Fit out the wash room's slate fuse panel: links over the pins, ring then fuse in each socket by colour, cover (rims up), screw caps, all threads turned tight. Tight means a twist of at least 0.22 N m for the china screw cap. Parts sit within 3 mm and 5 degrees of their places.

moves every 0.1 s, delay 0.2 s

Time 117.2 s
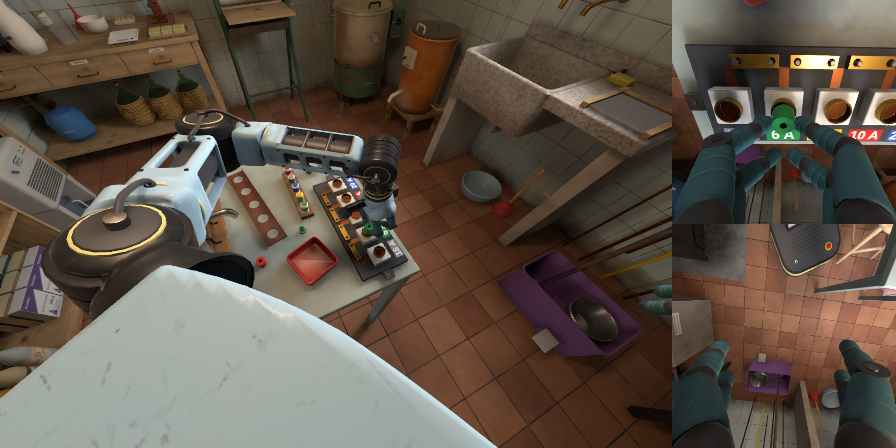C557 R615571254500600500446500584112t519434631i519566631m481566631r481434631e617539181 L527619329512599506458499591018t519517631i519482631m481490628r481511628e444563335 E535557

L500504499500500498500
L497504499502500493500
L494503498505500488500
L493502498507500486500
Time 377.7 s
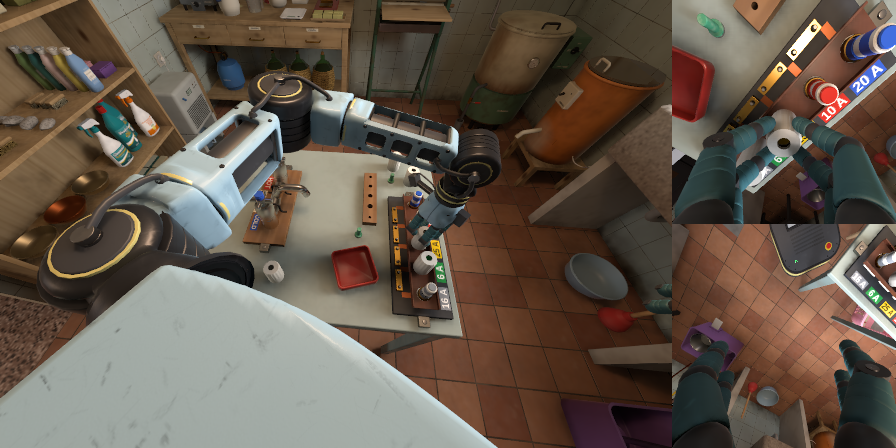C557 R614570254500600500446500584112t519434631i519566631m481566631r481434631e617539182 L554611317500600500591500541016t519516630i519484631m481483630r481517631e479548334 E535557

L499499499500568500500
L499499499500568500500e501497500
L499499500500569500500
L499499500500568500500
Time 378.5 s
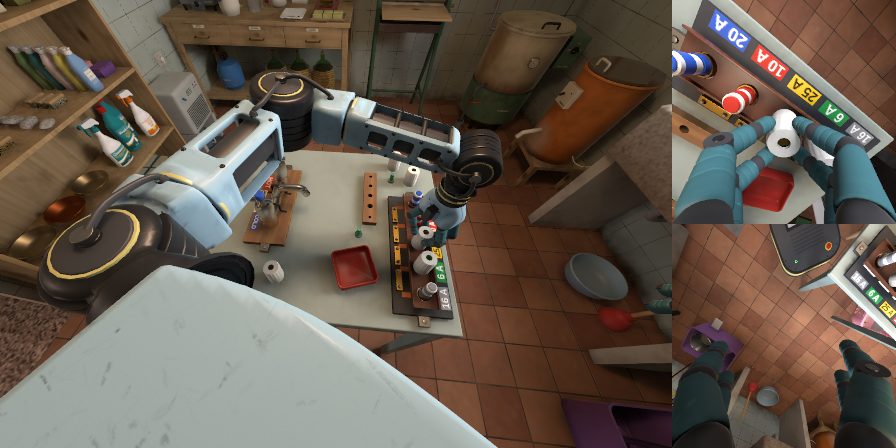C557 R614570254500600500446500584112t519434631i519566631m481566631r481434631e617539182 L554611317499600500533500405016t519516630i519484631m481483630r481517631e480547333 E535557

L498499500500568499500
L498499500500569500500
L499499500500569500500
L499499500500568500500
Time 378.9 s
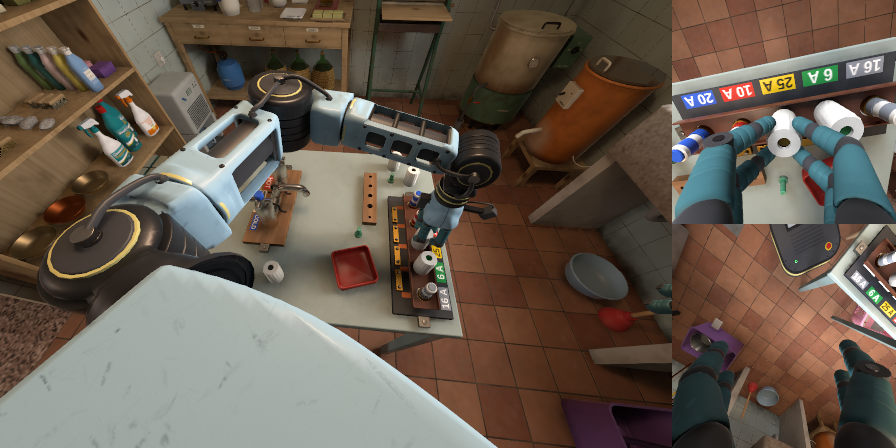C557 R614570254500600500446500584112t519434631i519566631m481566631r481434631e616539182 L554611317500600500452500412016t519516630i519484631m481484630r481517631e479548334 E535557

L498498500499568500500
L498499500500568500500
L498499500500558500500
L498498500500536500500
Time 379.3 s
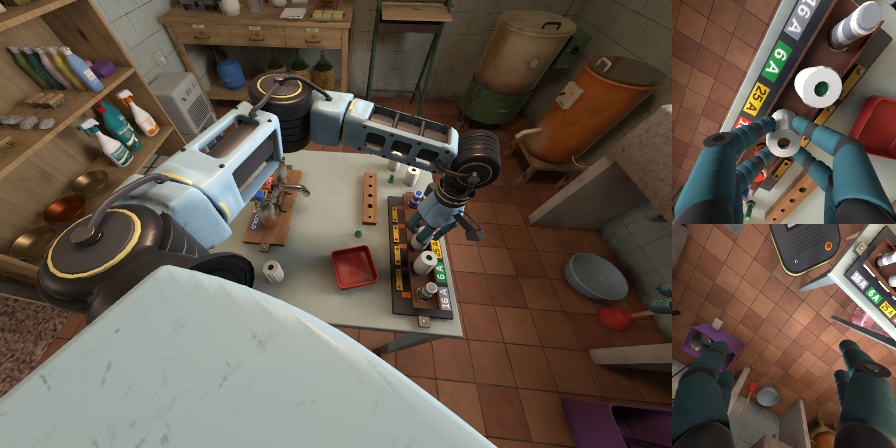C557 R614570254500600500446500584112t519434631i519566631m481566631r481434631e616539182 L554611317500600500403500476016t519516630i519484631m481484630r481517631e479548334 E535557

hold
Lt500494499i500514495m500512496r500486495
Lt500496499i500511496m500509497r500489496
Li500512495r500488495
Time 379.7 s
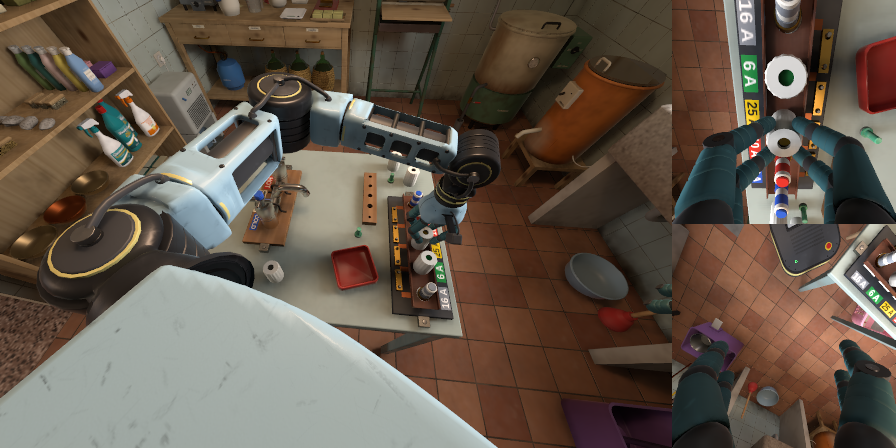C557 R614570254500600500446500584112t519434631i519566631m481566631r481434631e616539182 L553611317500600500400500508016t519516631i519484631m481483630r481517631e479548334 E535557

L499499500500498500500t500497499i500507498m500506498r500493498
L499499500500493500500t500499500i500501500m500501500r500499500
L498499499500481500500t500502500i500498500m500498500r500502500
L498499500500461500500t500504500i500496500m500496500r500504500e501496500
L499499500500443500500t500504500i500496500m500496500r500504500
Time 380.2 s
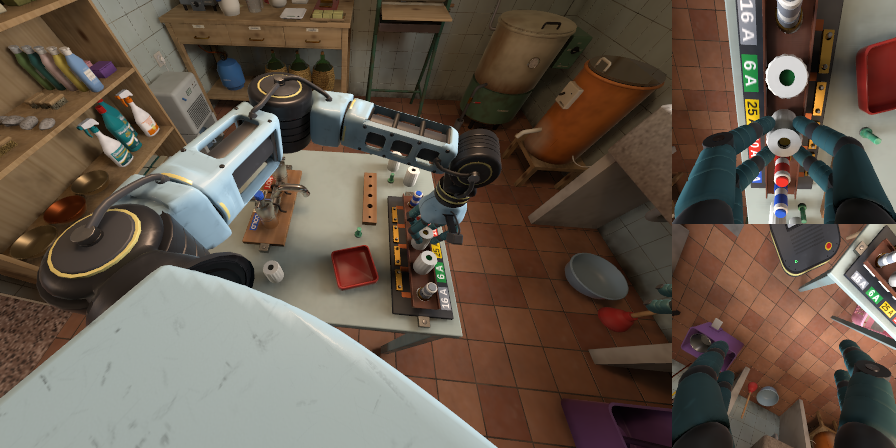C557 R614570254500600500446500584112t519434631i519566631m481566631r481434631e617539182 L554611317500600500400500503018t519517631i519483631m481482631r481518631e479548334 E535557

L499499500501434500500
L499500499500431500500
L498500499500431500500t500502500i500498500r500502500
L498500499500430500500m500499500
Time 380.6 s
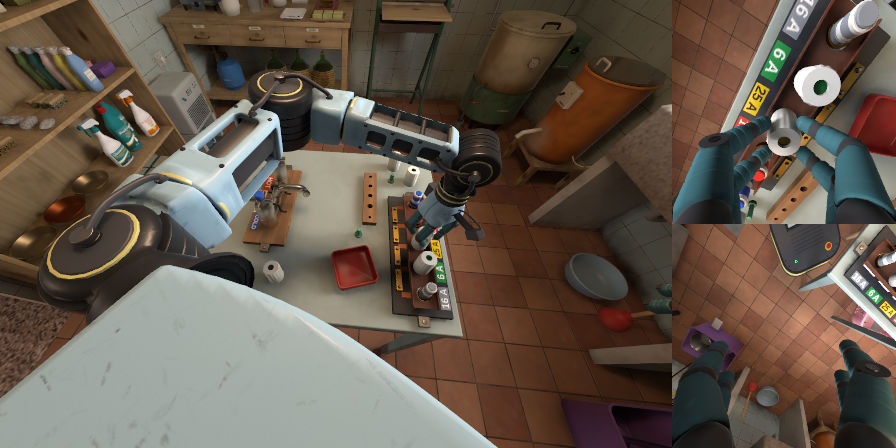C557 R614570254500600500446500584112t519434631i519566631m481566631r481434631e617539182 L554611317500600500420500440026t519521631i519479631m481478631r481522631e480547334 E535557

L498499500501430500500
L499499500501430500500m500499500
L499499500501430500500t499501500
L499500500500430499500
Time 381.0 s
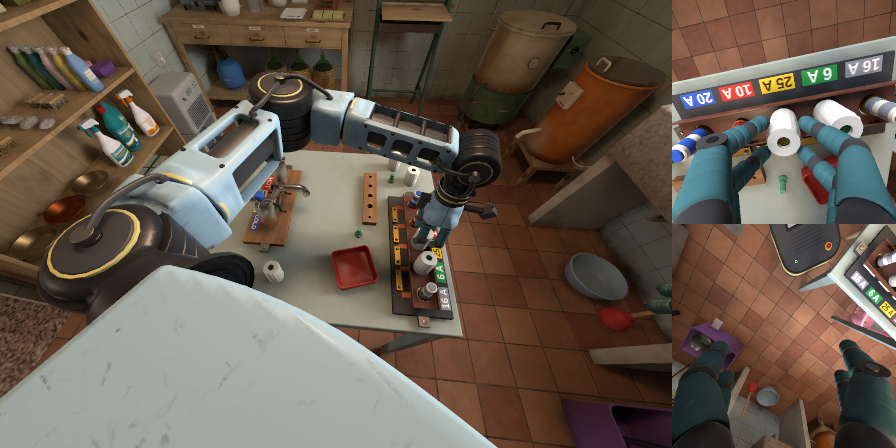C557 R614570254500600500446500584112t519434631i519566631m481566631r481434631e617539182 L554611317499600500492500400029t519523631i519477631m481477631r481523631e480548334 E535557

L498500500500431499500
L498499500500431500500e501498500
L499499499500430500500
L499499499501430500500
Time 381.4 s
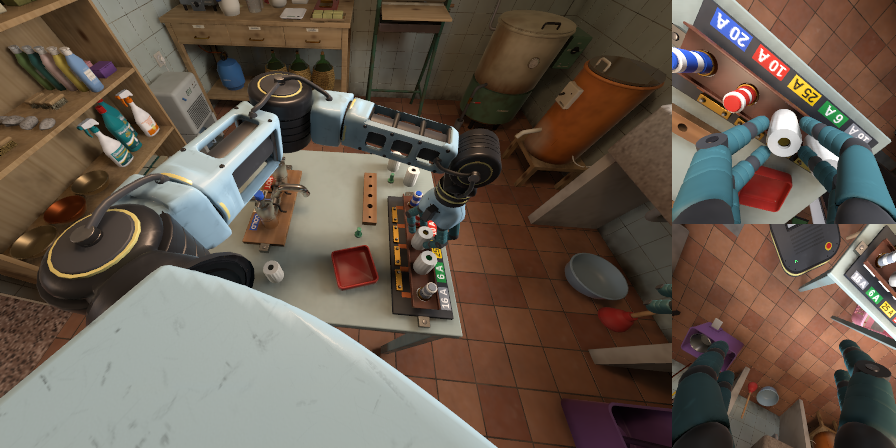C557 R614570254500600500446500584112t519434631i519566631m481566631r481434631e617539182 L554611317500600500570500428030t518524631i519477631m481477631r481523631e479548334 E535557

L499500499501430500500
L498500500500431500500
L498500500500431500500
L499499500500430500500
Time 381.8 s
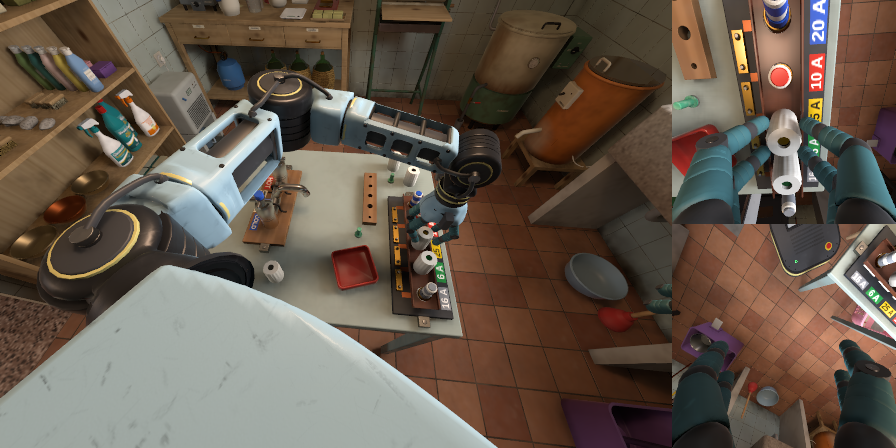C557 R614570254500600500446500584112t519434631i519566631m481566631r481434631e617539182 L554611317500600500600500505030t518524631i519477631m481477631r481523631e479547334 E535557

L499499499500430500500
L499499499500430500500e502498500
L499500500500431500500
L499499500500430500500
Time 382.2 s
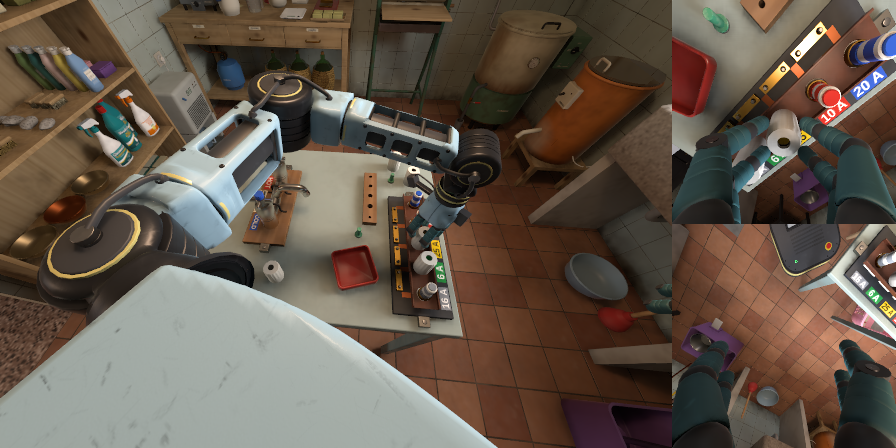C557 R614570254500600500446500584112t519434631i519566631m481566631r481434631e617539182 L554611317500600500562500579030t518524631i519477631m481477631r481523631e479548334 E535557

L498499500500430500500
L498499500500441500500
L498500500500463500500
hold
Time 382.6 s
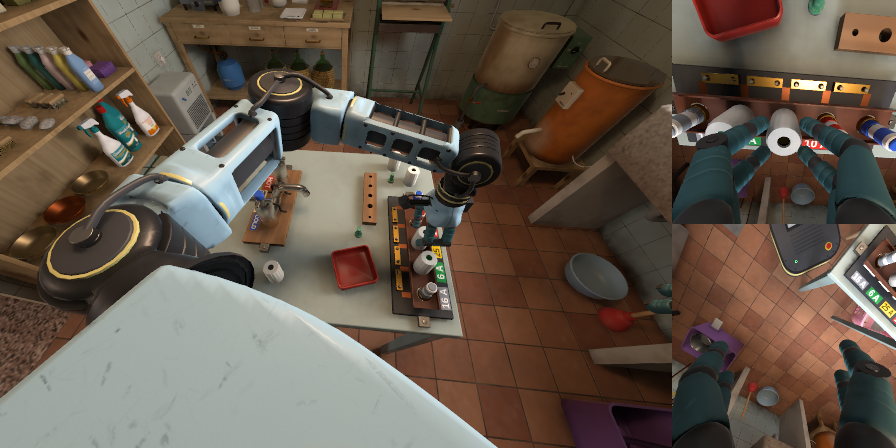C557 R614570254500600500446500584112t519434631i519566631m481566631r481434631e617539182 L554611317500600500482500598030t518524631i519477631m481477631r481523631e479547334 E535557

hold
hold
hold
Lt500495500i500506500m500505500r500494500
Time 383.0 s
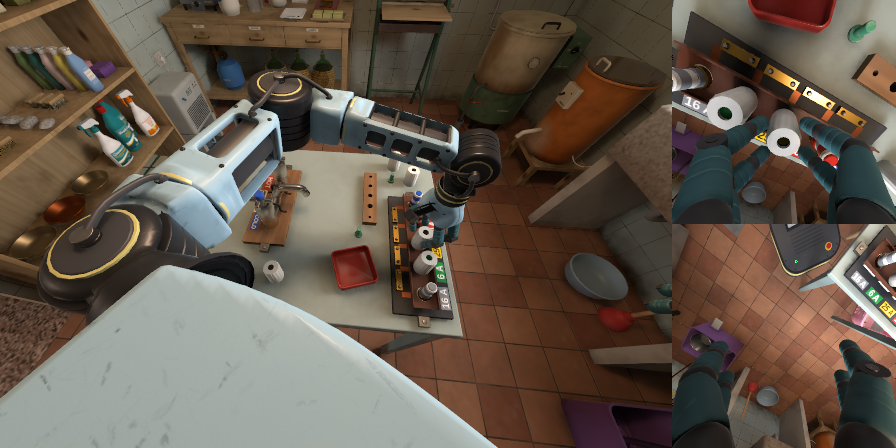C557 R614570254500600500446500584112t519434631i519566631m481566631r481434631e617539182 L554611317500600500461500592030t518524631i519477631m481477631r481523631e479547334 E535557

hold
Lt500495500i500506500m500505500r500494500
Lt500495500i500501500m500505500r500494500
Lt501500500i500502499m500501500r500498499
Lt500497499i500509497m500507498r500493497
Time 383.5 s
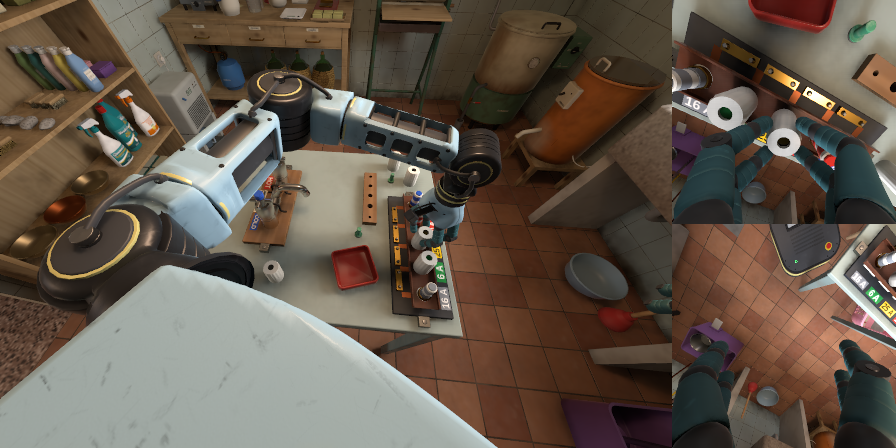C557 R614570254500600500446500584112t519434631i519566631m481566631r481434631e617539182 L554611317500600500461500592021t518518631i519481632m481481631r481518632e479547334 E535557

Lt500493497i500515494m500513495r500487495
Lt500490496i500519493m500517493r500483493
L499499500500505500500i500517494
L499499500500516500500i500516494r500485494
L499499500500532500500
L498499500500548500500
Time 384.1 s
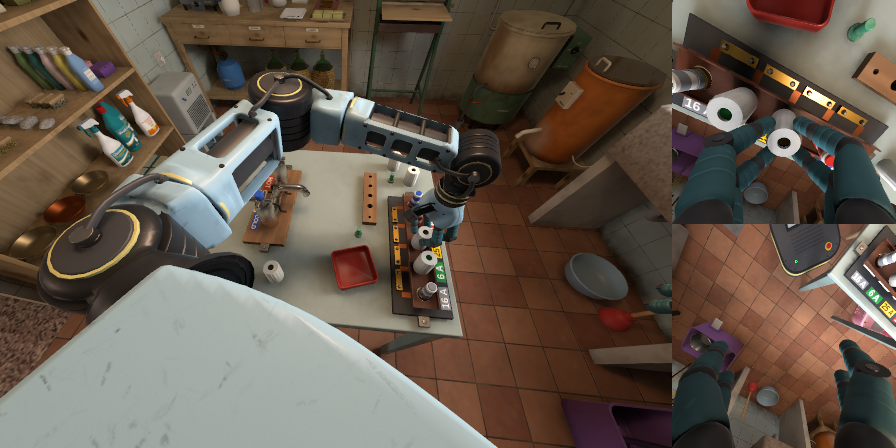C557 R614570254500600500446500584112t519434631i519566631m481566631r481434631e617539182 L554611317500600500467500594017t519517630i519484631m481484630r481516631e479547334 E535557

L498499500500560500500
L499499500500566500500
L499499500500568499500
L499499500500568499500
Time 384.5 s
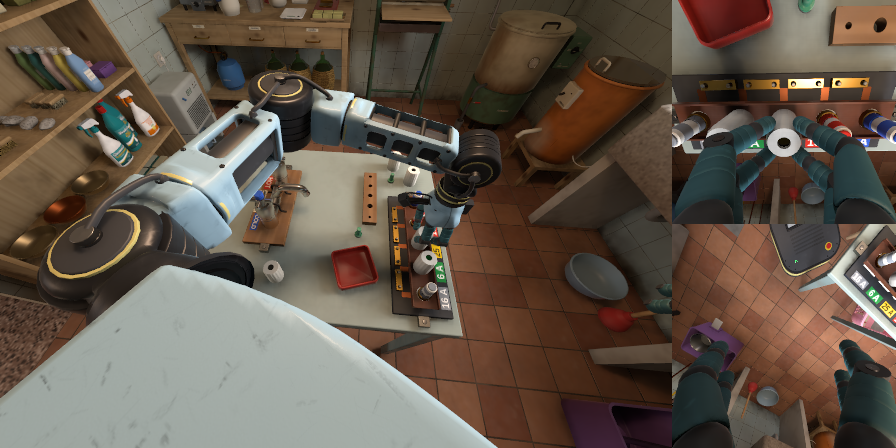C557 R614570254500600500446500584112t519434631i519566631m481566631r481434631e616539182 L554611317499600500542500591017t519517630i519484631m481484630r481516631e479548334 E535557

L499499500500568499500e501498500
L499499500500568500500
L499499500500568500500
L499499500500568500500
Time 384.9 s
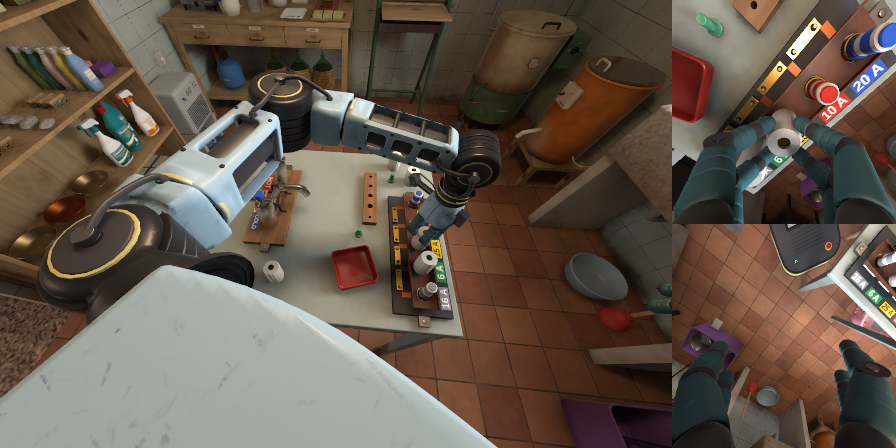C557 R614570254500600500446500584112t519434631i519566631m481566631r481434631e617539182 L554611317500600500591500540017t519516630i519484631m481484630r481516631e480547334 E535557

L499499500500568500500
L499499500500568500500
L499499500499568500500
L499499500499568500500
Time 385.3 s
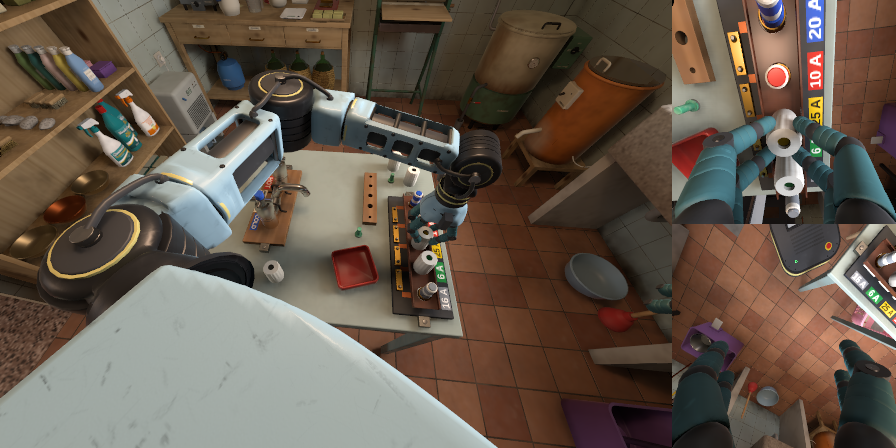C557 R615570254500600500446500584112t519434631i519566631m481566631r481434631e617539182 L554612317499600500587501451016t519516630i519484631m481484630r481516631e480548333 E535557

L499499500499568499500
L499499500500568499500
L499499499500568499500
L499499499500568500500
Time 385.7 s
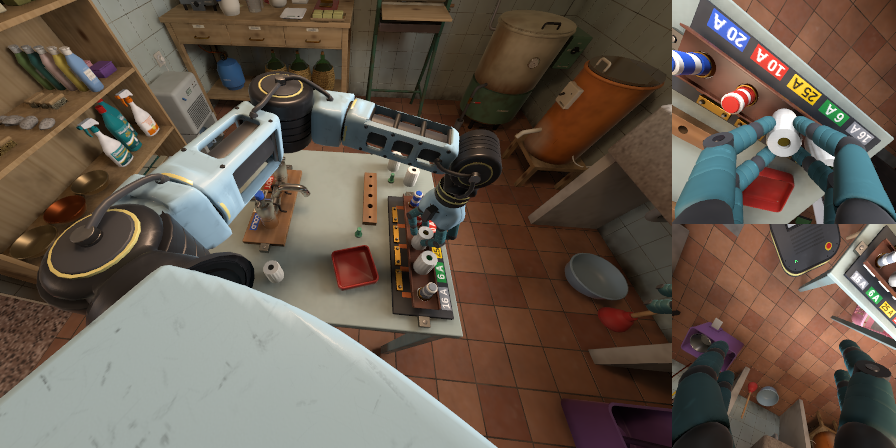C557 R615570254500600500446500584112t519434631i519566631m481566631r481434631e617539182 L554612317500600500522500403016t519517630i519484631m481484630r481516631e480548334 E535557

L499499499500569500500
L499499499500569500500
L499499499500568500500e501497500
L499499499500568500500
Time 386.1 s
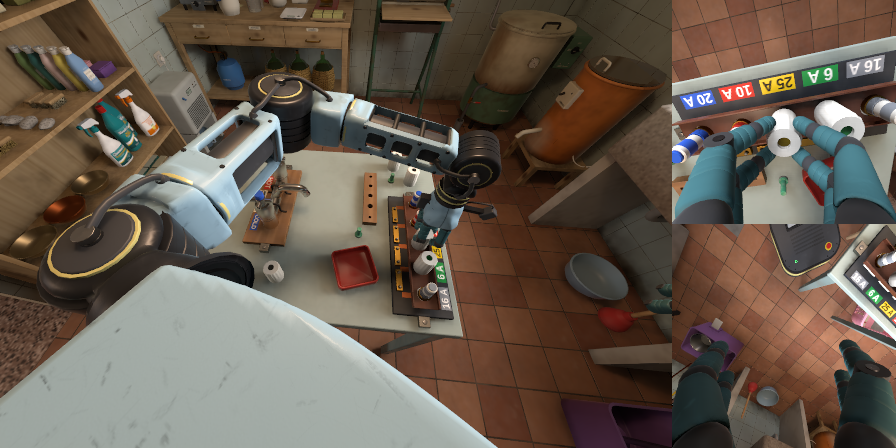C557 R614570254500600500446500584112t519434631i519566631m481566631r481434631e617539182 L554612317500600500452500413016t519516630i519484631m481484630r481516631e479548333 E535557

L499499499500568500500
L499499499499568500500
L499499499500558501500
L499498499500536500500
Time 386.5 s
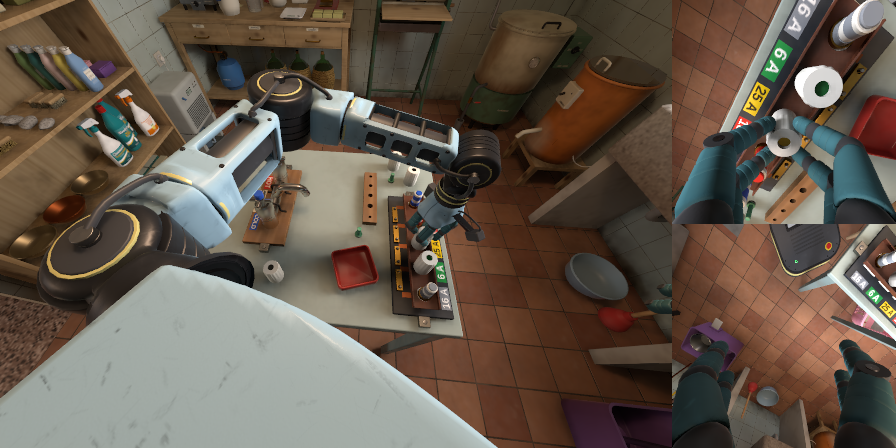C557 R614569254500600500446500584112t519434631i519566631m481566631r481434631e617539182 L554611317500600500401500486016t519517630i519484631m481484630r481516631e479547333 E535557

L498498499500516500500i501515494m501514494r501485494
Li501515494m501514494r501485494
Lt499492497i501515494m501514494r501485494
Li501515494m501514494r501485494
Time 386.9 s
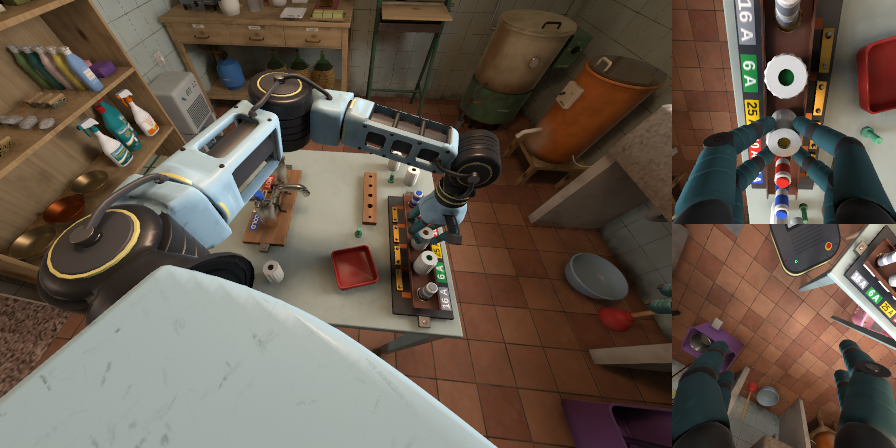C557 R614569254500600500446500584112t519434631i519566631m481566631r481434631e616539182 L554611317500600500400500508016t519517630i519484631m481484630r481516631e479547333 E535557

L499498499500498500500t499495498i501509497m501508497r501492497
L499498499500493500500t500499500i500501500m500501500r500499500
L499499499500481500500t500502500i500498500m500498500r500502500
L498499499500461500500t500503500i500496500m500496500r500504500
L499499499500444500500t500503500i500496500
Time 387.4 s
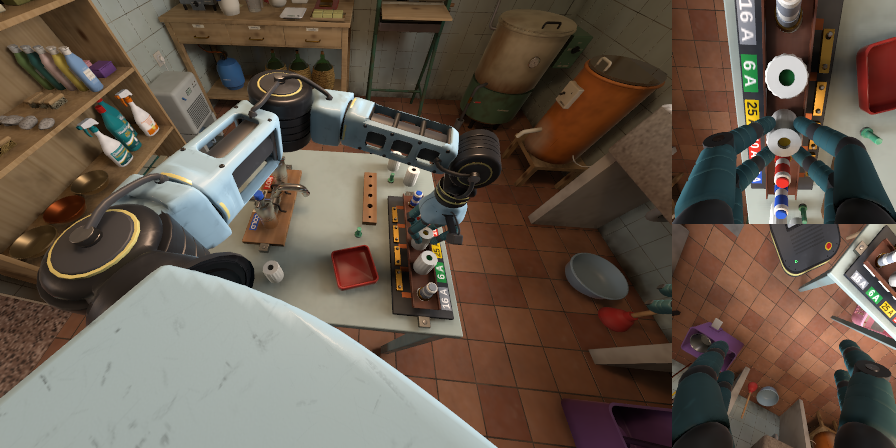C557 R614569254500600500446500584112t519434631i519566631m481566631r481434631e617539182 L554611317500600500400500503019t519518630i519483631m481482631r481517631e479548333 E535557

L499499500500435500500
L499499500501432500500m500499500
L498500500501431500500
L498500500500431500500e501497500
